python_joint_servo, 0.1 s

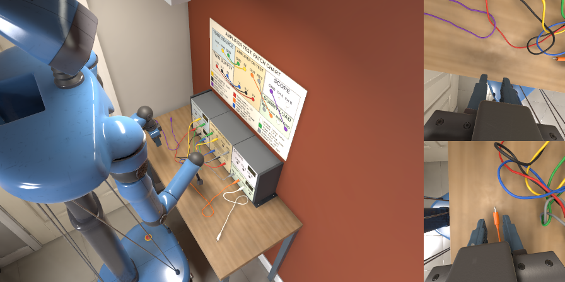R joints -30 0 94 22 -86 -70, 371 48 68, -7 39 -92, 98 17 -1, 30. L joints 13 -23 132 2 -102 -12, 312 262 152, 13 0 -99, 1 -100 0, 26. Torso joints 827. Base. Camera 22 -781 1318, 35 57 -74, 85 -52 0
right.servo_j([-0.522, -0.004, 1.642, 0.385, -1.501, -1.222])
right.gripper.move(0.030)
left.servo_j([0.227, -0.394, 2.303, 0.030, -1.777, -0.208])
left.gripper.move(0.026)
torso.move(0.827)
base.move(0.000, 0.000, 0.000)

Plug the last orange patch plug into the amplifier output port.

right.servo_j([-0.528, -0.005, 1.619, 0.377, -1.470, -1.219])
right.gripper.move(0.022)
